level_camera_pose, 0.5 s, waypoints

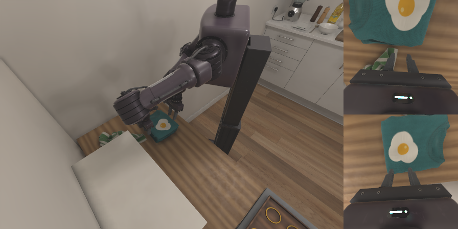R -20 803 695, -21 97 -16, -62 0 79, 39. L -175 819 591, 0 100 0, 63 0 -78, 32. Base. Camera 1725, -2 75 66, 100 3 0
R495701424479597484438500579039 L456705398500600500563500422032 B500500500

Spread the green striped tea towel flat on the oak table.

L451715398500600500559500419029
